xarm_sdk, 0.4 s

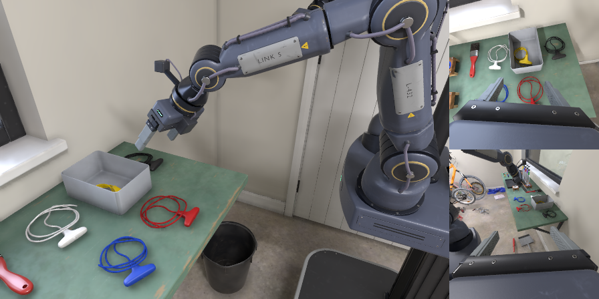R 414 -131 1210, 26 84 -47, 97 -24 10, 110. L 586 406 1063, 60 4 -80, -18 -97 -18, 87. Camera 194 895 1402, 35 -78 -51, -91 -42 1
right.set_servo_cartesian([414.2, -131.4, 1209.7, 168.5, -61.1, 86.0])
right.set_gripper_position(850)
left.set_servo_cartesian([585.6, 406.5, 1063.3, -167.2, -34.8, -18.0])
left.set_gripper_position(672)

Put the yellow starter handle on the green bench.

right.set_servo_cartesian([414.0, -131.6, 1209.8, 168.4, -61.1, 86.1])
left.set_servo_cartesian([654.4, 407.1, 1008.8, -165.1, -29.3, -18.2])
